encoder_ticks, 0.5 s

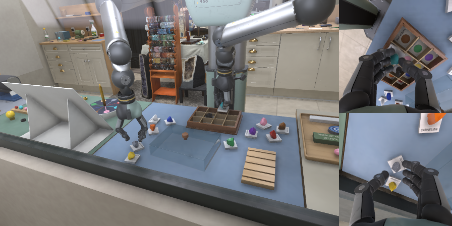R joints 83 25 -119 71 -58 3 15, 589 -212 861, 1 -1 -100, -56 83 -1, 31, tips 0 -25 145, 23 23 147, 0 24 147, -23 23 147. L joints 72 20 -114 123 -70 -24 41, 261 61 875, -11 -3 -99, 85 51 -11, 15, tips 0 15 144, 23 -10 145, 0 -18 147, -23 -10 145. Torso joints 858. Base. Camera 1168 245 1310, -80 -40 -45, -41 91 -9
2995,2332,699,2858,1384,2081,2215,31,0,-25,145,23,23,147,0,24,147,-23,23,147,2872,2277,757,3443,1252,1772,2512,15,0,15,144,23,-10,145,0,-18,147,-23,-10,145,858,0,0,2048

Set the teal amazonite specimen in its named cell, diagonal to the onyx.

2995,2332,699,2858,1384,2081,2215,32,0,-25,145,23,23,146,0,24,147,-23,23,146,2870,2271,757,3438,1253,1772,2513,0,0,11,143,23,-10,145,0,-8,143,-23,-11,145,858,0,0,2048
